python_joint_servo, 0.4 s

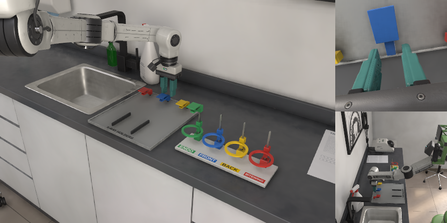R joints -35 74 93 44 -81 -77 -15, 953 87 52, -1 0 -100, -7 100 0, 33. Torso joints 563. Base. Camera 27 -685 647, 67 56 -50, 65 -76 1
arm.servo_j([-0.606, 1.298, 1.620, 0.763, -1.418, -1.346, -0.256])
arm.gripper.move(0.033)
torso.move(0.563)
base.move(0.000, 0.000, 0.000)

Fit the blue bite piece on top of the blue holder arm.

arm.servo_j([-0.582, 1.259, 1.614, 0.704, -1.398, -1.311, -0.226])
